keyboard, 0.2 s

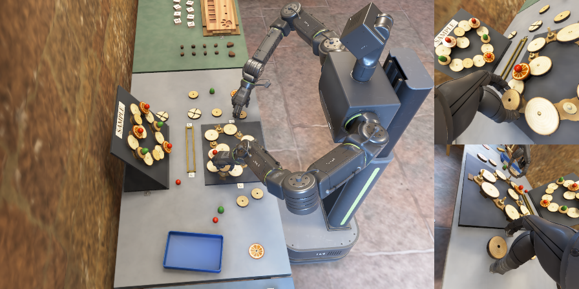R 117 1228 1109, 0 100 0, -58 0 -82, 71, tips 12 -2 104, 20 81 106, 5 81 105, -8 34 56, -18 33 50. L 33 1193 789, -1 100 0, 91 1 -42, 40, tips 13 -13 105, 21 -66 105, 5 -65 105, -8 -36 47, -19 -36 43. Base. Camera 1259, 0 80 60, 100 -1 0

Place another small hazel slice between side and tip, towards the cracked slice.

L> x15
